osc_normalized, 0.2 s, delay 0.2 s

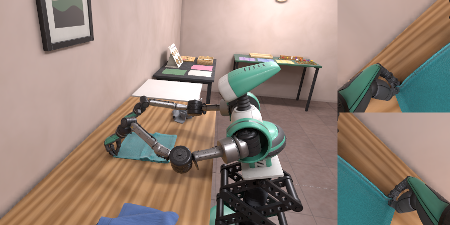R 756 -107 816, -5 0 -100, 99 14 -5, 0, tips 15 37 125, 24 53 126, 8 53 126, -10 41 61, -21 40 55. L 742 149 818, -6 2 -100, -100 3 6, 0, tips 16 -38 125, 26 -51 126, 8 -51 125, -10 -40 58, -21 -40 53. Base. Camera 246 1204 1540, 18 -90 -39, -98 -21 3

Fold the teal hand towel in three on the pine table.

[-0.010, 0.002, 0.068, 0.013, -0.023, -0.006, 1.00, 0.000, 0.000, 0.000, 0.000, 0.000, 0.000, 0.000, 0.000, 0.000, 0.001, 0.003, -0.010, -0.002, 0.003, -0.008, -0.011, -0.004, 0.070, -0.002, -0.023, 0.000, 1.00, 0.000, 0.000, 0.000, 0.000, 0.000, 0.000, 0.000, 0.000, 0.000, -0.006, -0.005, -0.003, -0.002, -0.006, -0.004, 0.000, 0.000, 0.000]
